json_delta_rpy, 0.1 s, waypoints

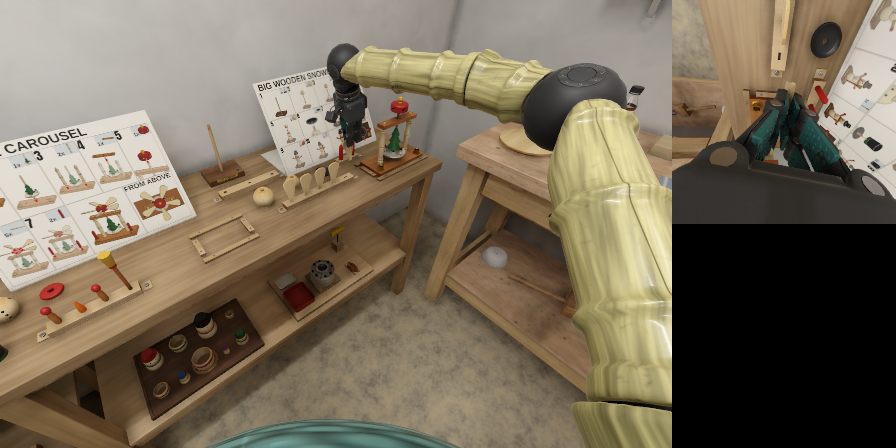R 979 -9 967, 26 -12 -96, 83 54 16, 3. Base. Head 3 43. Camera 133 3 1392, 73 3 -68, 5 -100 0

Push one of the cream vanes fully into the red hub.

{"arm": {"position": {"x": 2.8, "y": -6.7, "z": 22.9}, "rotation": {"roll": -4.0, "pitch": -14.2, "yaw": -8.1}, "grip": 0.00}, "base": {"forward": -0.2, "left": 0.0, "turn_left": 0.0}}
